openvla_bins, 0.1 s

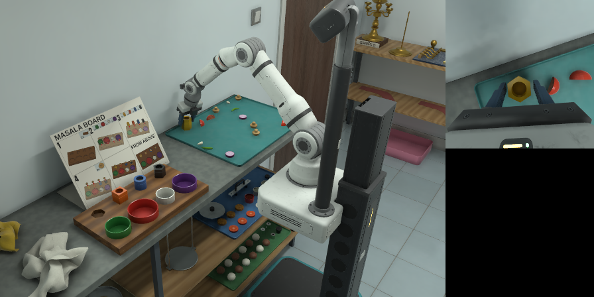R -172 -131 2140, -22 66 72, 79 -31 53, 58. Base. Camera 1043, 1 -86 -52

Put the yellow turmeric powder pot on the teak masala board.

128 128 128 128 128 128 74 128 128 128
